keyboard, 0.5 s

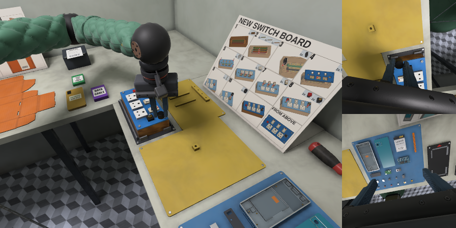R 251 256 38, 0 100 0, 42 0 -91, 110. L -52 383 432, 1 100 0, -100 1 2, 20. Base. Camera 489, -4 67 74, 100 6 0

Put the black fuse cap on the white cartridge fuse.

R> a1 w1 L> a36 f15 w31 q21 x20
